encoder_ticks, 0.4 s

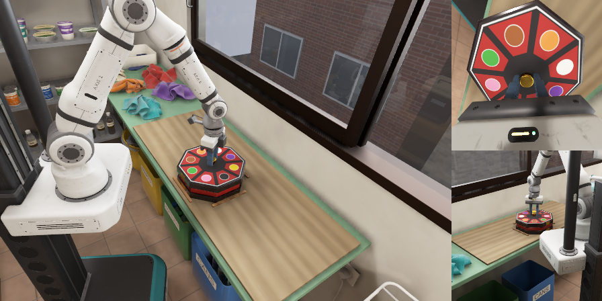R joints -18 26 123 0 30 -134, 473 131 927, 0 0 -100, 47 88 0, 29. Torso joints 538. Base. Camera 397 -691 1601, 12 79 -61, 99 -10 6
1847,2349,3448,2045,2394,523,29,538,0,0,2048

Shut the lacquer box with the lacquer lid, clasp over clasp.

1847,2359,3449,2044,2383,523,0,538,0,0,2048
